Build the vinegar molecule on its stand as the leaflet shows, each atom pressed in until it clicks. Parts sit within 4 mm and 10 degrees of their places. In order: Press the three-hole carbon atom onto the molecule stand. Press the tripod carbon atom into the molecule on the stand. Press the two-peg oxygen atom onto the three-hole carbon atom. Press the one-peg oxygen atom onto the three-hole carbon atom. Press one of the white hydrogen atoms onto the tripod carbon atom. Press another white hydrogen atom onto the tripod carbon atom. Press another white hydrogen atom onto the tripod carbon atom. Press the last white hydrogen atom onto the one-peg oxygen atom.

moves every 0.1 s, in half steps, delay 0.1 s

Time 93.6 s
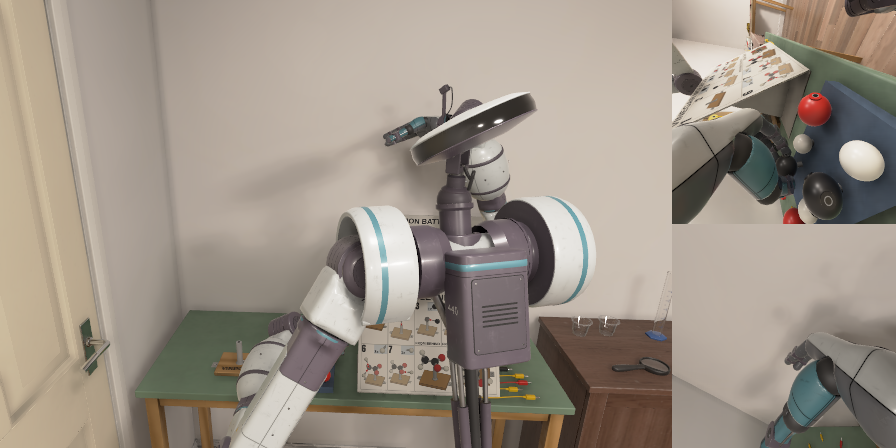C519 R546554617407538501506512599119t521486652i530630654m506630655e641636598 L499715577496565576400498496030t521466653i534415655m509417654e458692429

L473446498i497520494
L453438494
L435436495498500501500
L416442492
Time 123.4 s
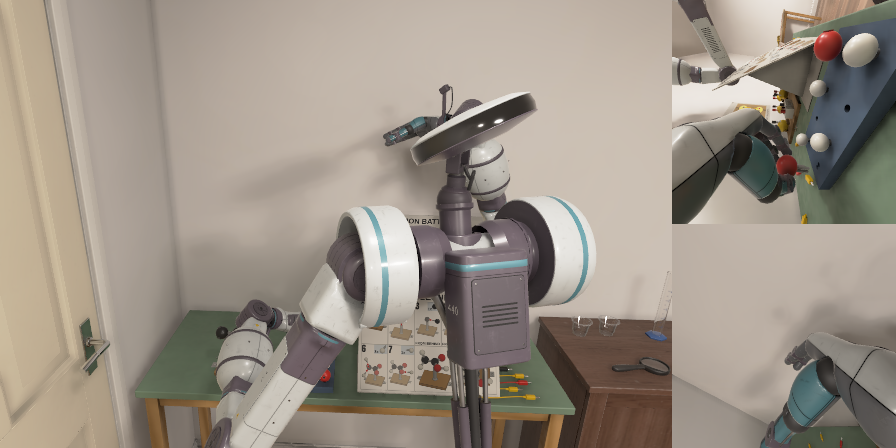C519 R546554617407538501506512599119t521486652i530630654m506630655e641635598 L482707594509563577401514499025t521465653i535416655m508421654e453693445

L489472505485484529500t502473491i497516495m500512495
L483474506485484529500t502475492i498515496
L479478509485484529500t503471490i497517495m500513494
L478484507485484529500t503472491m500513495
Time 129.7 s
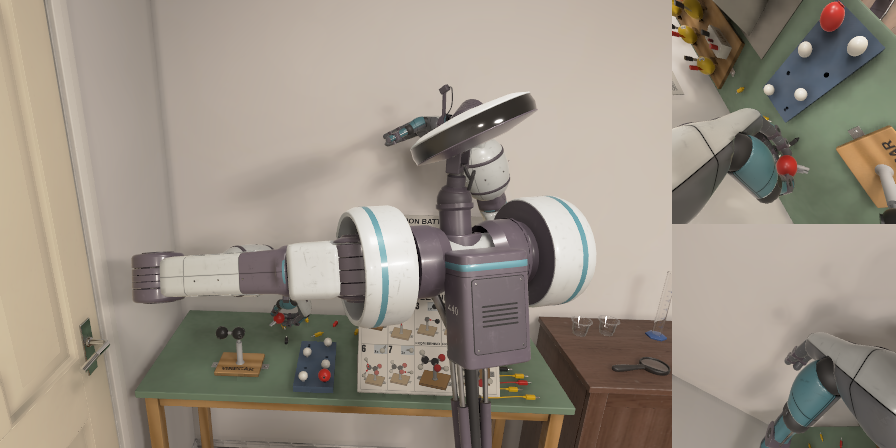C519 R546554617407538501506512599119t521486652i530630654m506630655e641636598 L460699597431562536428437471025t520464653i535417655m508422654e405616493

L482504502490486521500
L478504502487484525500
L477504501486482526500
L476504499486482526500t505467488i496521493
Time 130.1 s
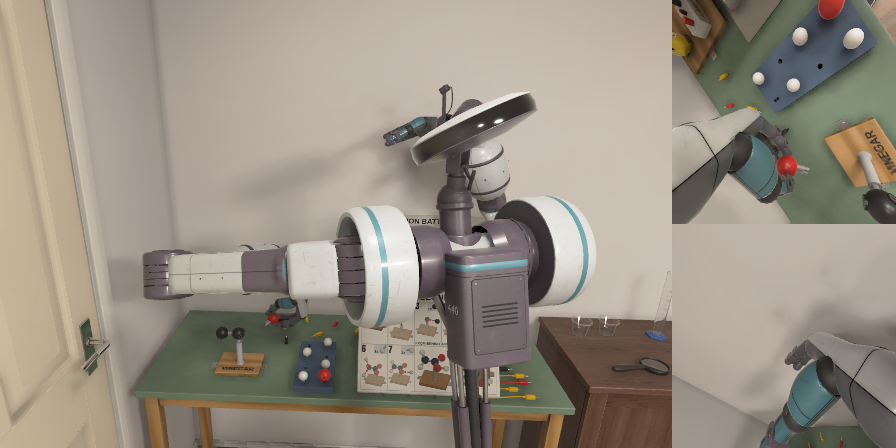C519 R546554617407538501506512599119t521486652i530630654m506630655e641635598 L454699596417552522444423470025t520465653i535417655m508422654e409619504

L475504497487484528500e521504551
L475504495487484528500
L477506494487484528500
L478506488487486528500
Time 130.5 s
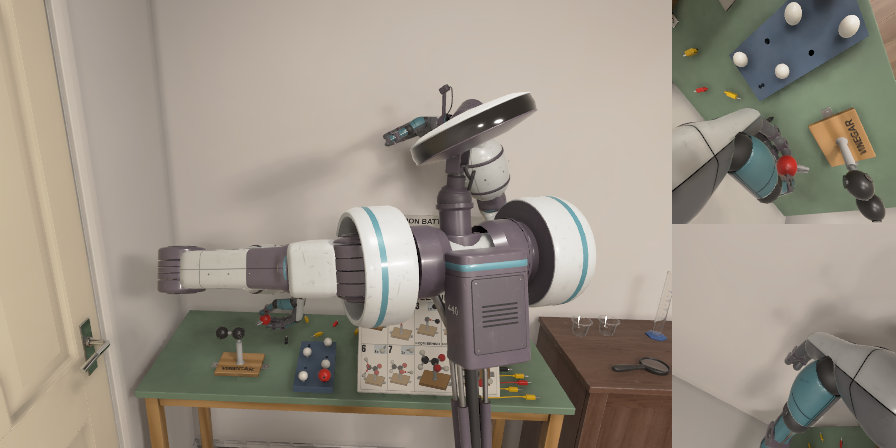C519 R546554617407538501506512599119t521486652i530630654m506630655e641635598 L448700595407536507464411472025t521465653i534417655m508422654e414621513

L479506485487486525500
L482504483490490518500
L484502482494492513500
L489500486497496507500
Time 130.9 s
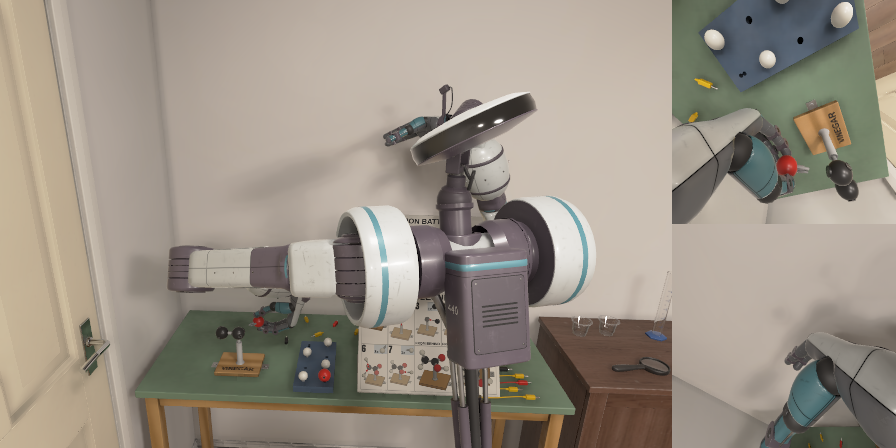C519 R546554617407538501506512599119t521486652i530630654m506630655e641635598 L444700591403523499478405476025t521465653i534417655m508422654e416622517

L493500493
L497500495
hold
hold
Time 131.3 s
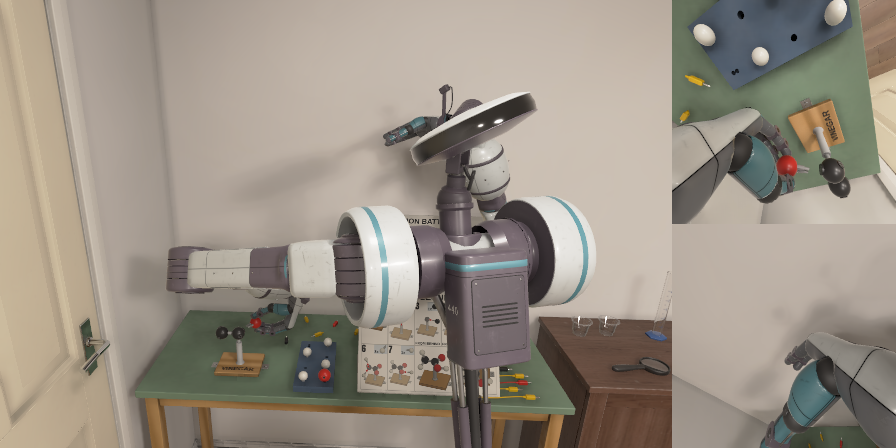C519 R546554617407538501506512599119t521486652i530630654m506630655e641636598 L442700590402521497480405477025t521465653i534417655m508422654e416623517

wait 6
L496498498501498497500
L493496493504496495500
L491496489506494491500
L490496488507492488500
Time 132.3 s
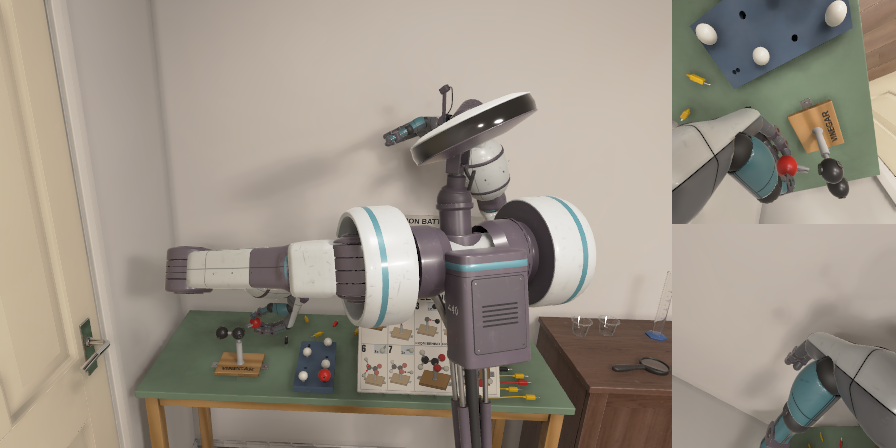C519 R546554617407538501506512599119t521486652i530630654m506630655e641636598 L442699589403523496479406475025t521465653i534417655m508422654e415622515

L491496489506494491500
L492498491e492490488
hold
hold
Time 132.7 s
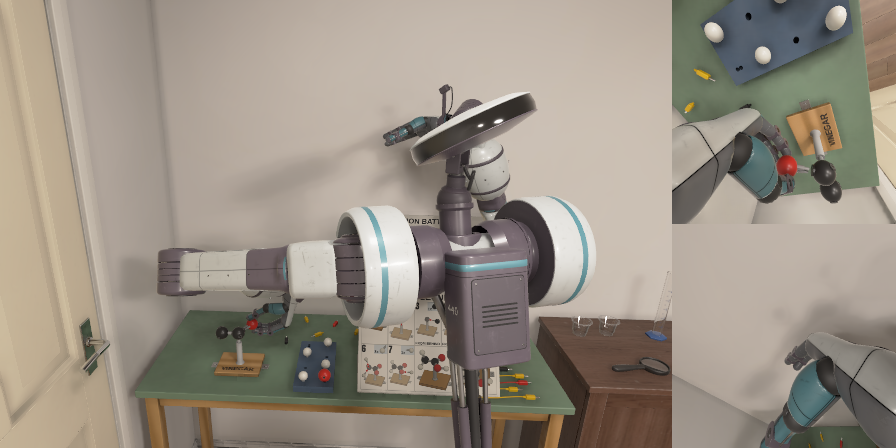C519 R546554617407538501506512599119t521486652i530630654m506630655e641636598 L440699586405529493474408471025t521465653i534417655m508422654e412621510

hold
hold
hold
L499502498
L499502498
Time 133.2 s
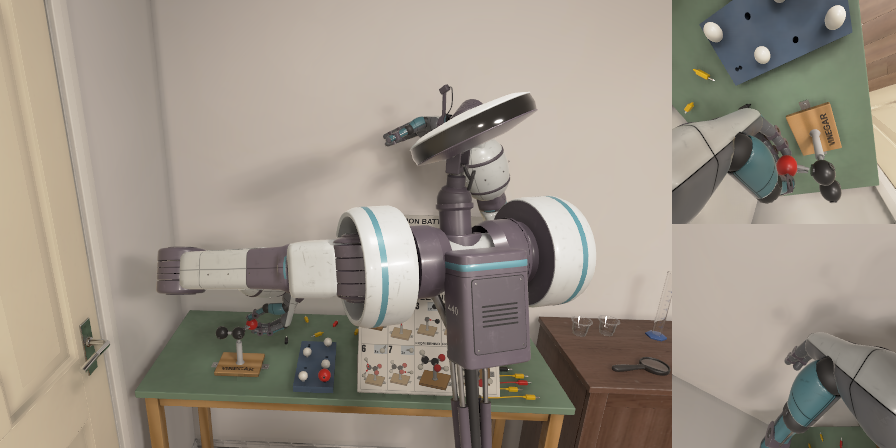C519 R546554617407538501506512599119t521486652i530630654m506630655e641636598 L440699586405529493474408471025t521465653i534417655m508422654e412620511

L500502496502498499500
L498500494
L496500493
L496500493
